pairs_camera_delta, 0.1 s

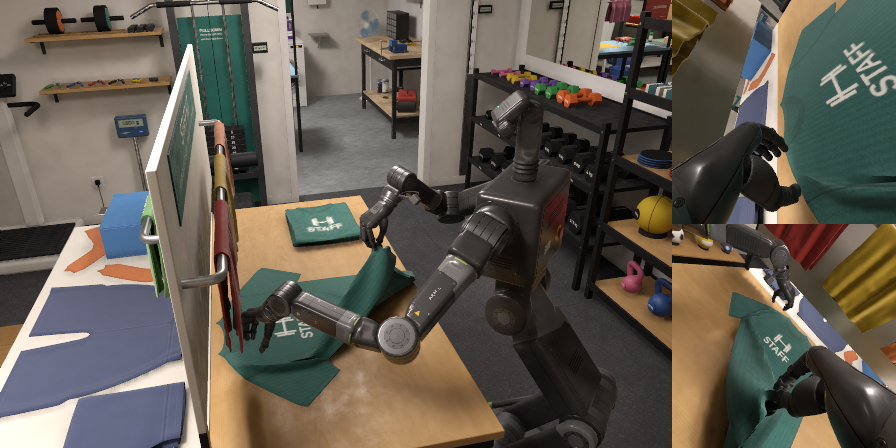R 122 67 1692, 3 90 44, -89 23 -39, 0, tips 15 38 125, 21 51 126, 8 50 126, -12 47 122, -27 49 110. L -220 327 1507, -25 92 29, 56 38 -73, 49, tips 15 -15 124, 21 -79 125, 4 -79 126, -12 -80 122, -27 -82 109. Base. Camera 1837, -3 -90 -44

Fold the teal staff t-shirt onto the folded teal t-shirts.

R: position x=+0 y=+0 z=+0 thumb thumb_x=+7 thumb_y=+45 thumb_z=-27 index index_x=-3 index_y=-26 index_z=-13 middle middle_x=-4 middle_y=-13 middle_z=-7 ring ring_x=+0 ring_y=+0 ring_z=+0 little little_x=+0 little_y=+0 little_z=+0 | L: position x=-26 y=+13 z=+10 rotation rx=-0.7 ry=+1.1 rz=+2.3 thumb thumb_x=+0 thumb_y=+0 thumb_z=+0 index index_x=+0 index_y=+0 index_z=+0 middle middle_x=+0 middle_y=+0 middle_z=-1 ring ring_x=+0 ring_y=+0 ring_z=+0 little little_x=+0 little_y=+0 little_z=+0 | base forward=+0 left=+0 turn_left=+0.0
